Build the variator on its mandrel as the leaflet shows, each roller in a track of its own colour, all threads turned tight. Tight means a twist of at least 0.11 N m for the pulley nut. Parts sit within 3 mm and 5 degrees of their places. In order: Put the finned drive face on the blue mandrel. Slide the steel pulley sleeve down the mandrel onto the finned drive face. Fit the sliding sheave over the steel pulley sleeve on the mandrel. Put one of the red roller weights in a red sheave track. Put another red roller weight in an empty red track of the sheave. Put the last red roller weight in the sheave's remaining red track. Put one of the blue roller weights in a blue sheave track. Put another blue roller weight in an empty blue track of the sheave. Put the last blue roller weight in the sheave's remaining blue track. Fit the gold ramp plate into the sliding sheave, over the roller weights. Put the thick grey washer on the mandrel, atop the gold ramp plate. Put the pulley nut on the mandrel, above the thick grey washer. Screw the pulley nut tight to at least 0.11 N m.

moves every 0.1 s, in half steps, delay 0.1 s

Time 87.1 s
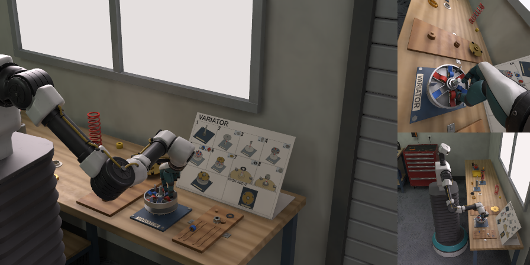C523 R472729668501600500462500592015t515526624i515568625m507543569r490541560l478540555e440671581

R518442463498528489500m500500505r500499505l500500503
R526468448498542483500i500499500r500499504l500500502
R529498442497550479500r500500502
R526518445497554476500r500500501
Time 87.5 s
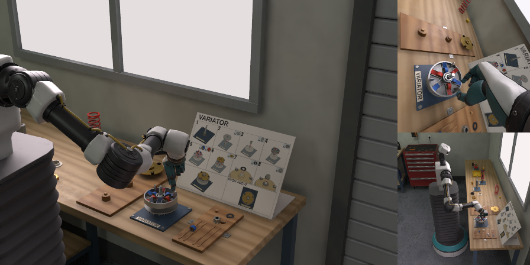C523 R478723659511599497486505599014t515527624i515567625m507543573r490540565l478539559e447652566

R523524453499554477500m500500501l501500501
R523530456500554476500
R524536455499556474500
R527542452496558474500
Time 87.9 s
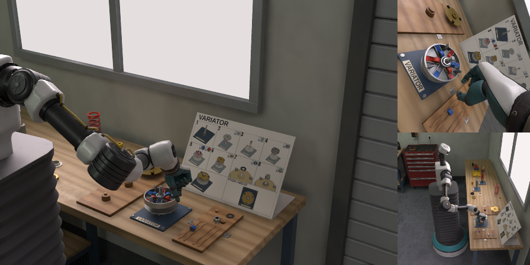C523 R483729649524596490523505597013t515527624i515567625m507543574r490540566l479539560e439657559

R530546450496558474500
R530550450497548479500
R527548455498536483500
R518534469496522490500
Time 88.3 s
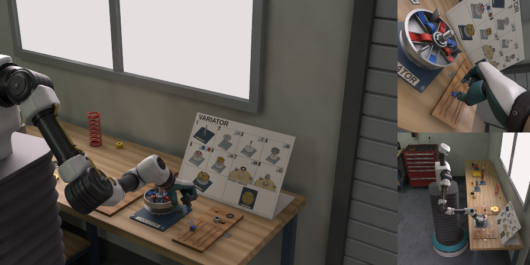C523 R489738639532592479554501584013t515527624i515567625m507543574r490540566l479539560e424672560

R509516486498512494500
R503502497
hold
hold
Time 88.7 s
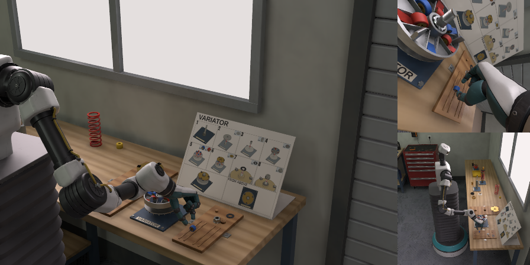C523 R491741636533591476558500582013t515527624i515567625m507543574r490540566l479539560e422674561

hold
R504510499t500504500i500495500
R509522495
R512528492i500495500
R509522495t500503500i500495500
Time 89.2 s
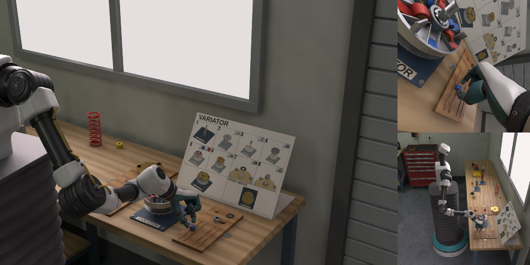C523 R492745635533591476558500582008t515530624i516562626m507543574r490540566l479539560e421676563

R506512498t500503500i501495500
Rt500503500i501495500
Rt500503500i501494500
Rt500501500i500498500
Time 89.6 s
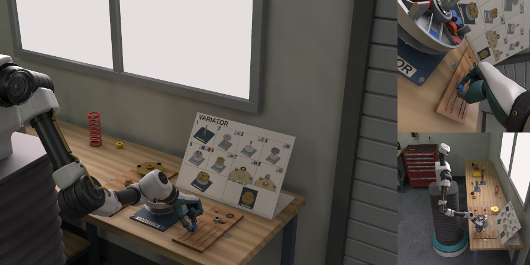C523 R493746635533591476558500582003t515533624i516558626m507543574r490540566l479539560e421677563

Rt500503499i500496498
R498494501t500508498i501492497m500500497r500500498l500500498
R495474504501502502500t501511497i502489496r500500497
R492450509504508502500m500500497l501500497
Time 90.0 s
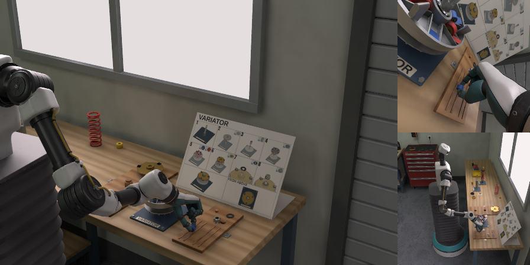C523 R493745635533591476558500581001t515534624i516556625m507543572r490540564l479539558e421676563

R480434520508524503500t501512496i502489496m500500497r500500497
R467432529514540507500m500500497r500500497l501501498
R458440537519552510500t501511497m500500497l500500498
R458452537522556510500m500500497r500500497l500500498
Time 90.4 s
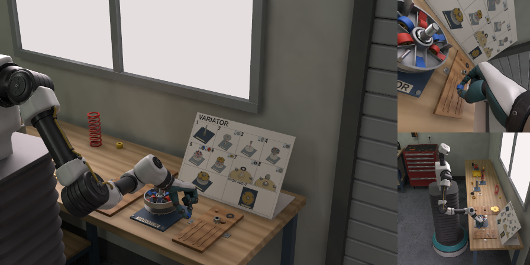C523 R487733639524595478575496566000t515534624i517556625m507543569r490540561l479540555e423675562

R461462537521554508500
R461468534519554510500m500500497r500501497l500501498
R459472536519554510500
R458474537519554510500m500500497r500501498l500501498
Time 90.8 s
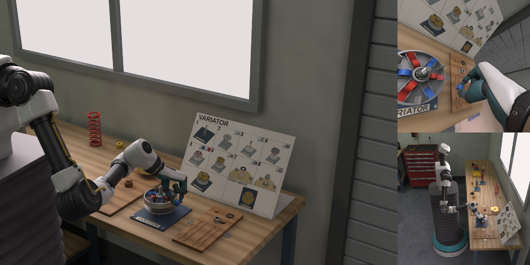C523 R479727646511598486594495533001t515534624i517556625m507543565r490541558l479541553e415685573

R452476539519554510500
R448480543519552510500
R449492542517544507500m500501499r499501499l500501499
R454500538512532505500
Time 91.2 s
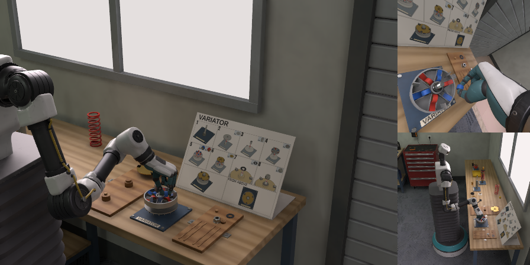C523 R469724655502600497600498498001t515534624i517556625m507544564r490541557l478541552e403695589

R469504525505518503500
R485500513t502511496r500502499
hold
R500498500500500500500
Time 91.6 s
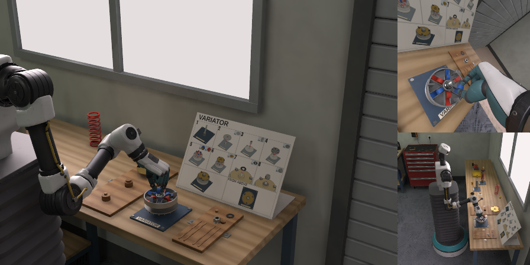C523 R465724658500600500599500490001t515534624i517556625m507544563r490543556l478542551e398697595

hold
hold
hold
R497504500500504500500
R499510498500508500500
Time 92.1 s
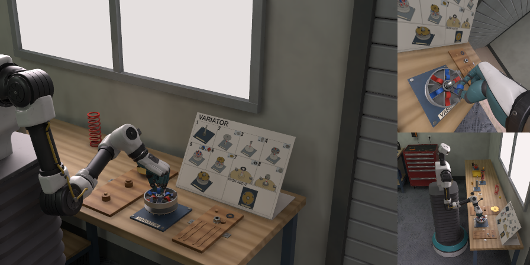C523 R465725658500600500599500489001t515534624i517556625m507544563r490543556l478542551e398697595

R499518498
R500520500
R498522501
R498522501
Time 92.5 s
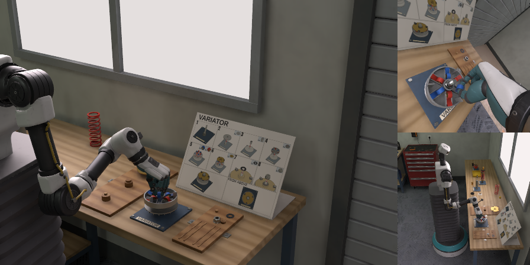C523 R465729657500600500599500486001t515534624i517556625m507544563r490543556l478542551e397698595

R498522501
R498522501
R498512501
hold
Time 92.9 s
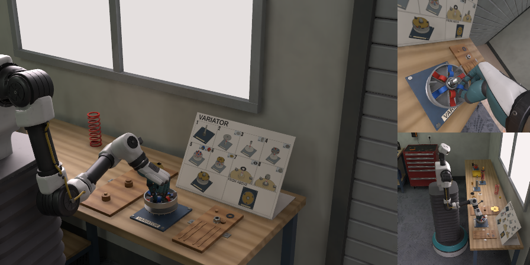C523 R465733658500600500599500486001t515534624i517556625m507544563r490543556l478542551e396698595

hold
Rt502508498i501492497
R498498501t500503499i500497499
Rt500499500i500501500
Rt500497500i500503500
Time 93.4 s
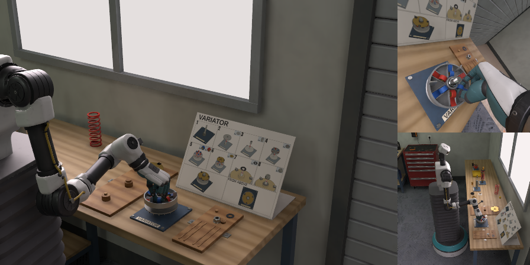C523 R465733658500600500599500486002t516534624i516557625m507544563r490543556l478542551e396698595

Rt500496500i500505500
R498494501
R498478501i499505500m500500502r500499501l500499501
R498460501t500500501m500498504r500499502l500500503
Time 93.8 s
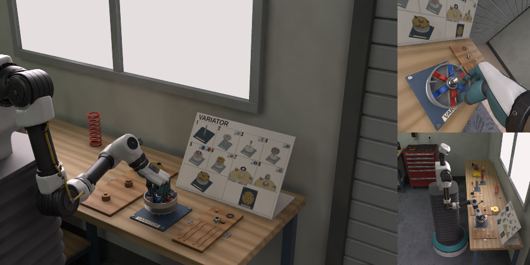C523 R465733657500600500599500486009t515530624i516561625m507544563r490543556l478542551e396698595

R498444501m500499507r500498506l500499504
R498438501m500500504r500499504l501497504
R498448510m500500503r500498506l501498505
R496464517m499500502r500499505
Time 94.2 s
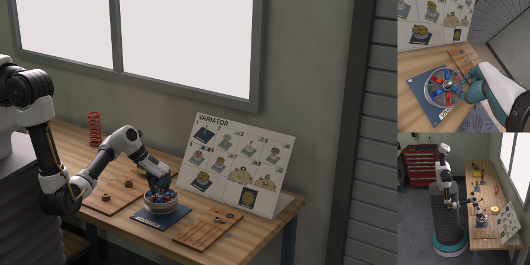C523 R465723658500600500599500486009t515530625i516564625m507543569r490541561l478540556e399697597

R496480514
Rm500500502l500500502
Rt500499500m500500502r500500501
Rm500500502
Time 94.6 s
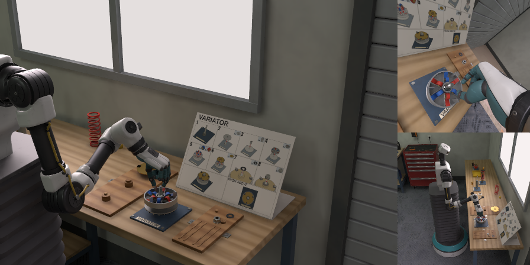C523 R465720659500600500599500486010t515529625i516564625m506543572r490540566l478539560e399698599

Rm500500502
Rt500499500i499502501
Rt500491501i499512502
Rt500476502i499526502m500501501
Rt500467500i500535498
Rt500468497i501529496
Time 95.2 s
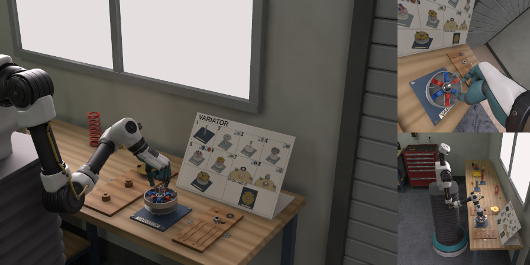C523 R465720659500600500599500486034t515514627i514583628m506543574r490540566l478539560e399698599

Ri501516496
Rt500490497
hold
hold
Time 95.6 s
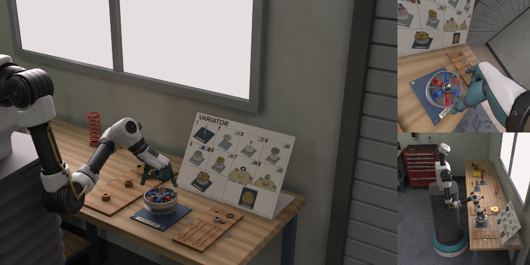C523 R465720659500600500599500486070t515489623i515604624m506544574r490540566l478539560e399698599

hold
hold
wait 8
R492502533500496500500t500506501i500497501
R487506567500488500500t500516501i500488501
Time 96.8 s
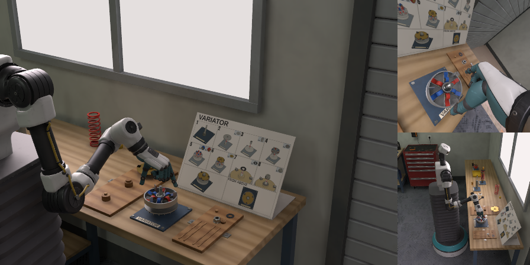C523 R465720661500600500599500487070t515489623i515604624m506544574r490540566l478539560e398698601

R481510597500468500500t500517498
R479514606500450500500t500514493i500488497
R480514602500440500500t501513486i500489489
R483512592502436499500t501510486i501487483
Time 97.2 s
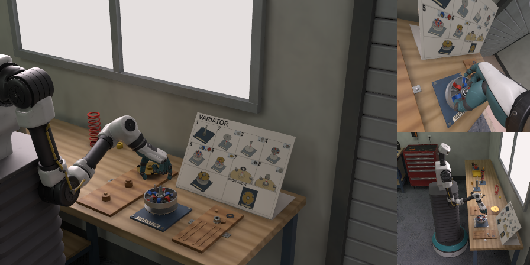C523 R461723680499600499599501515041t516510617i515587622m506544574r490540566l478539560e392698615

R485512583502434499500t500505491i501491485
R485512577502436499500t500503495i500497493
R485512574500436500500t498501498i500499498
R485512571501436502500t500501499
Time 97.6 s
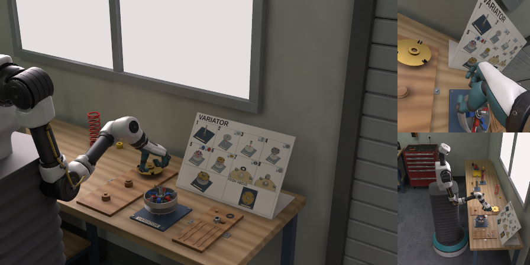C523 R459726696500600499583500556030t516516607i516578608m506544574r490540566l478539560e392697621

R487512570501434502500
R487512570503434500500
R487512570502434499500
R485514571502436499500
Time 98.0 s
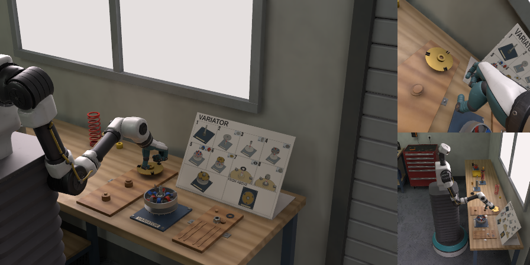C523 R456729710500600499551500586029t516516607i516577608m506544574r490540566l478539560e398695627

R485516574500436500500
R485518577501436502500
R484524585501434502500
R483532590501438502500
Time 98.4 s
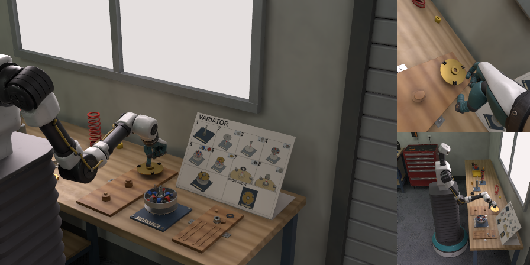C523 R454733726500600499510501600029t516516607i516577608m506544574r490540566l478539560e405689639

R483538578500452500500
R486540560502468499500
R491528532502482499500
R493510514
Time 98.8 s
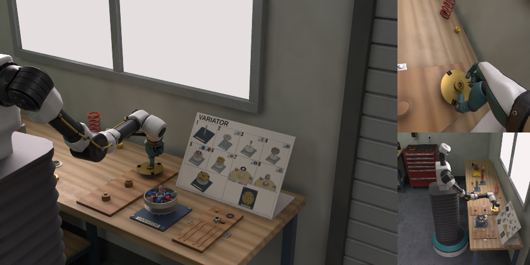C523 R451741738500600499484501599029t516516607i516577608m506544574r490540566l478539560e410679653

hold
R497498500
R499498498500500500500
hold
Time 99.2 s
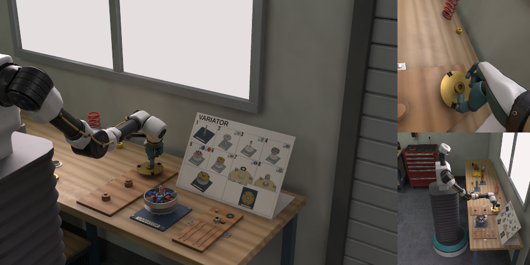C523 R451741739500600500483500599029t516516607i516577608m506544574r490540566l478539560e410678654

hold
R497506500t501506499i501495500
R496516498
R496522498i500495500
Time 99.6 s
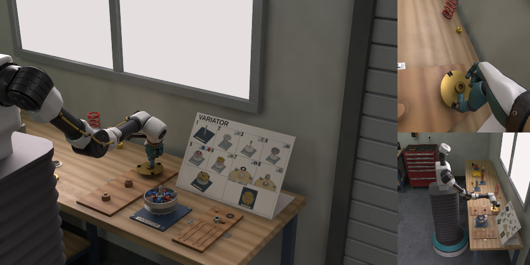C523 R451743739500600500483500599024t517520607i517574608m506544574r490540566l478539560e410678654

R497520500i500495500
R497510500t500501500i500495500
R497502500t500499500i501495500
Rt499496500i500495500
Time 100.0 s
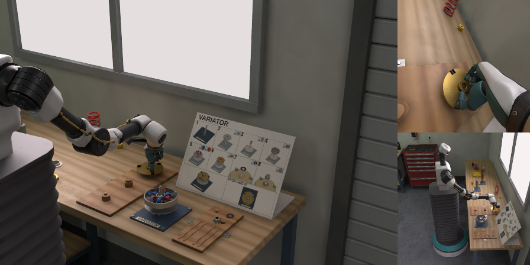C523 R451746739500600500483500599019t517522606i517568608m506544574r490540566l478539560e411677655

R499498498500498500500t499500500i500499500
Rt500505499i500496498m500500499r500500499l501500498
Rt501511497i501492496m500500497r500500497l501500497
Rt501511497
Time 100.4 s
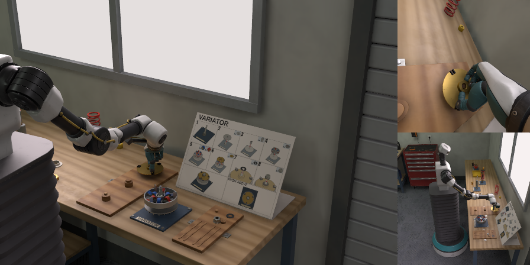C523 R451747739500600500482500598016t516524606i517566607m506544573r490540565l479539558e411676655

Ri502492496m500500497r500500497l501500497
Rt501511497i502489496m500500497r500500497
R496492498m500500497l501501498
R497478497i502488495m500500497r500500497l500500498
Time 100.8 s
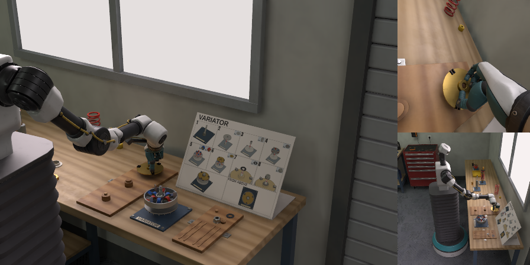C523 R451746739500600500483500598015t516525607i518567608m506544569r490540561l479539555e411677655

R498462491502502499500t501511496m500500497l500500498
R505452466502506499500i502487494m500500497r500501497l500500498
R510452435500510500500m500500497l500501498
R517452408500520500500m500500497r500501498
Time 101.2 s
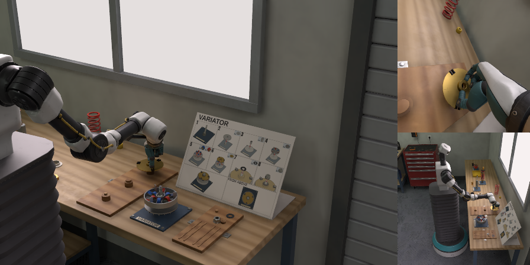C523 R452739733500600500486500599015t516525607i517566608m507544565r490541558l479540553e409683647

R520452398500528500500
R522454388500540500500t502512495m500501498r499501499l500501499
R522454385498546501500
R521456381498552501500
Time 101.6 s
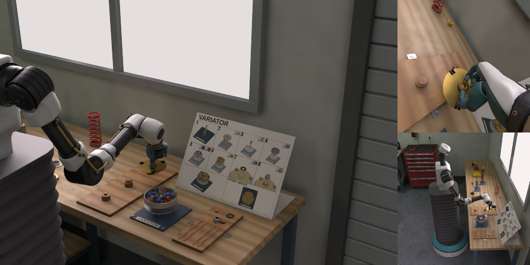C523 R457731711500600500511500599016t517525607i517567608m507545563r490541557l478541552e408693625

R523458381500554500500r500501499l500501499
R523462381500556500500
R524464378500554500500
R524470378500550500500
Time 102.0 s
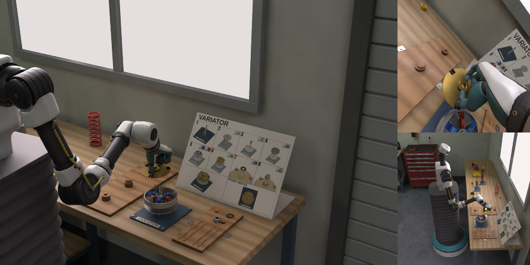C523 R462724687500600500546500589016t517525607i517567608m507545562r490542556l478542551e410694600

R525478380500542500500
R519492401500530500500
R513508427498518501500
R505512461498510501500
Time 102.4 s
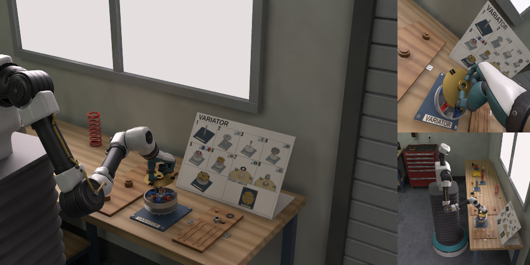C523 R466723667500600501564500576016t517525607i517567608m507545562r490542556l478542551e418685575

R502506485
R500500497
R500498500499500498500
R498498501
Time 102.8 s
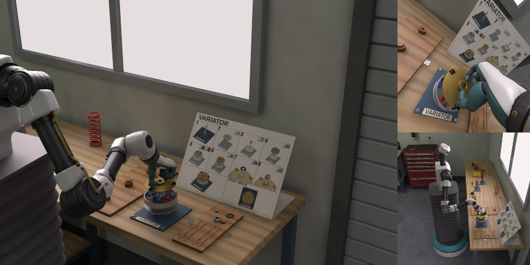C523 R466724665500600500566500575016t517525607i517567608m507545562r490542556l478542551e419683572

hold
hold
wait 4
R500504503
R500512503
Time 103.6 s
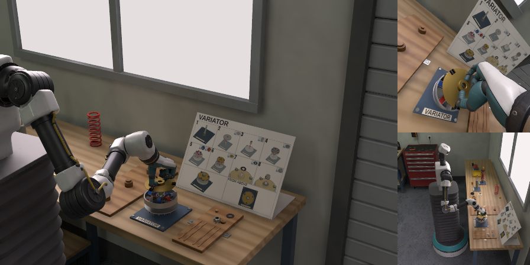C523 R466724665500600500566500575016t517525607i517567608m507545562r490542556l478542551e419684573

R500520503
R498522501
R498524501
R498524501t500512495r500501500
